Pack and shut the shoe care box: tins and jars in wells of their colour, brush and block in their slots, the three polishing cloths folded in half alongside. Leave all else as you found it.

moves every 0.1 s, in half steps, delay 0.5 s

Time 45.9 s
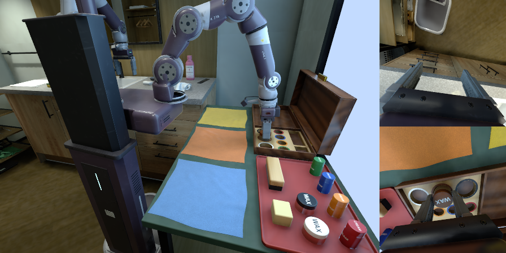C527 R579600420508600498526500597045e540481421 L409547512499600500403499526094e395450458

hold
hold
R498496501500500500510
hold
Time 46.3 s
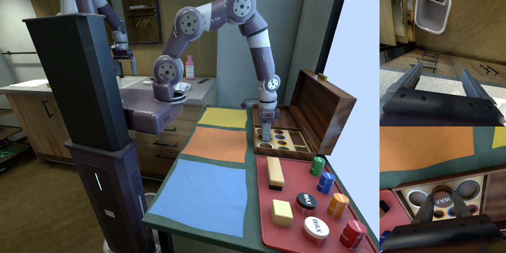C527 R579602420508600498526500597045e541483421 L409547512499600500403499526094e395450458

R498498501
hold
hold
hold
R498482499
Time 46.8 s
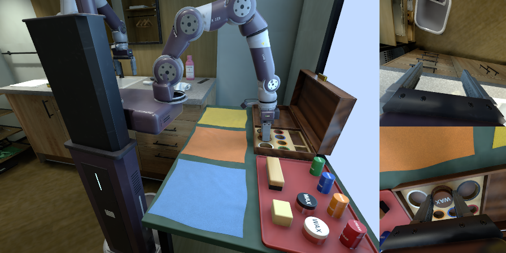C527 R579602420508600498526500597055e541483421 L409547512499600500403499526094e395450458

R498466499
R498450499
R496440493
R496444466
R496458435
R497478409500500500500
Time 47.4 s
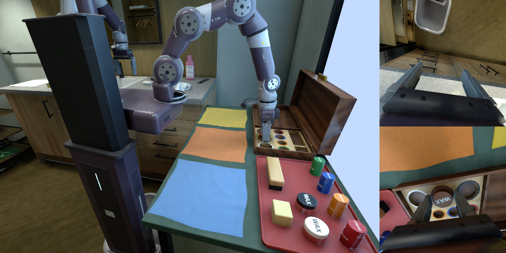C527 R579601420508600498526500597055e540482421 L409547512499600500403499526094e395450458

R495494395500500500503
R495502389
R496502385
R494502387
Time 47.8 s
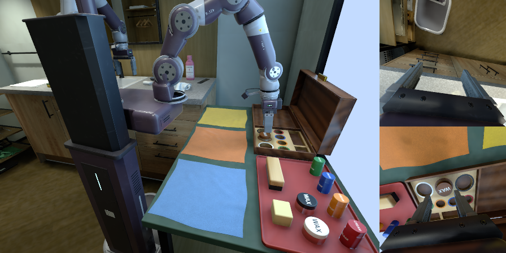C527 R578590417508600498526500597055e534475419 L409547513499600500403499526094e395450458

R494502387
R494502387
R494502385
R492502388
